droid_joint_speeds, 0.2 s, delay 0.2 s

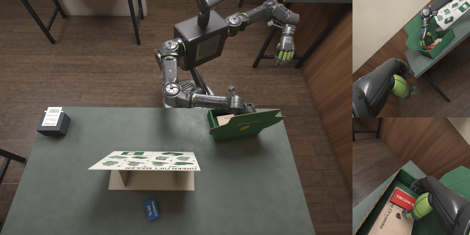R joints 96 31 -88 80 109 -61 -23, 547 -54 850, -1 1 -100, 36 93 1, 65, tips 15 7 125, 21 87 125, 4 86 125, -13 87 122, -27 88 109. L joints 87 95 -61 125 113 -55 -7, 386 285 953, 25 -22 -94, -72 61 -34, 31, tips 15 -24 124, 21 -70 125, 4 -70 125, -13 -70 121, -27 -72 109. Torso joints 225. Base. Camera 769 -614 1763, -39 24 -89, 51 86 1

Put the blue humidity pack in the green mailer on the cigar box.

[0.13, 0.68, 0.07, 0.57, 0.19, -0.19, -0.11, 0.21, 0.000, -0.009, 0.000, 0.000, 0.012, 0.000, 0.000, 0.008, 0.003, 0.000, 0.012, 0.000, 0.000, 0.012, -0.001, -0.02, 0.01, -0.03, 0.02, -0.01, 0.04, -0.02, 0.68, 0.000, 0.000, 0.000, 0.000, 0.000, 0.000, 0.000, 0.000, 0.000, 0.000, 0.000, 0.000, 0.000, 0.000, 0.000, 0.012, 0.000, 0.000, 0.00]
